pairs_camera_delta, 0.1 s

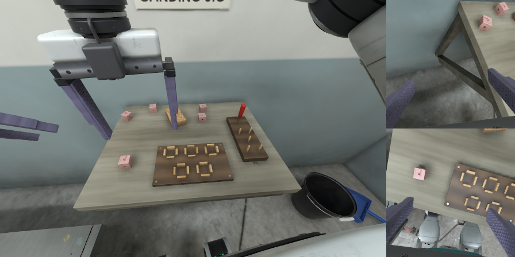R -111 -3 276, 0 72 70, 98 -14 15, 128. L -478 14 407, 44 24 86, 89 -22 -39, 128. Base. Head -12 44. Camera 370, 0 -72 -69

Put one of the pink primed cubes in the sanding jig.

R: position x=+0 y=+0 z=+0 rotation rx=-0.1 ry=+0.0 rz=+0.0 | L: position x=+36 y=-22 z=+21 rotation rx=-0.3 ry=+2.3 rz=+5.1 | base forward=+0 left=+0 turn_left=+0.0
